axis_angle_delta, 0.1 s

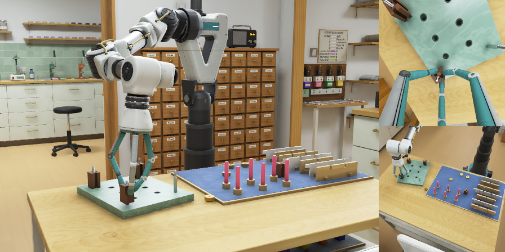R 546 -642 822, 0 -11 -99, 85 53 -6, 16, tips 0 -18 199, 8 4 197, -15 9 199. Base. Camera 1464 -1134 1145, -80 58 -16, 59 81 0

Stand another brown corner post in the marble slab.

position: 0.1 -0.1 -0.8; rotation: -0.67 -0.70 0.24 0.2; gripper: 0.2; thumb: -0.1 1.0 -0.3; index: -0.1 0.0 0.0; middle: 1.0 -1.3 -0.5
base: 0.0 0.0 0.0
